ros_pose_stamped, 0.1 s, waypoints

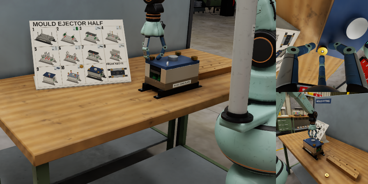R 453 86 1046, -1 0 -100, -99 17 1, 41, tips 0 -29 146, 24 14 146, -25 14 147. Base. Camera -540 973 1380, 72 -60 -35, -63 -78 4
pose: {position: {x: 0.4525, y: 0.0858, z: 1.0458}, orientation: {x: 0.644, y: -0.765, z: -0.002, w: 0.003}}
gripper: {position: 0.0410}
thumb: {thumb_x: 0.0000, thumb_y: -0.0288, thumb_z: 0.1464}
index: {index_x: 0.0242, index_y: 0.0140, index_z: 0.1462}
middle: {middle_x: -0.0250, middle_y: 0.0143, middle_z: 0.1465}
base: {forward: 0.0000, left: 0.0000, turn_left: 0.000}

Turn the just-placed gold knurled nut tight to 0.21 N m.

pose: {position: {x: 0.4524, y: 0.0859, z: 1.0459}, orientation: {x: 0.642, y: -0.767, z: -0.002, w: 0.002}}
gripper: {position: 0.0351}
thumb: {thumb_x: 0.0000, thumb_y: -0.0238, thumb_z: 0.1464}
index: {index_x: 0.0202, index_y: 0.0120, index_z: 0.1462}
middle: {middle_x: -0.0200, middle_y: 0.0113, middle_z: 0.1465}
base: {forward: -0.0001, left: 0.0001, turn_left: 0.000}
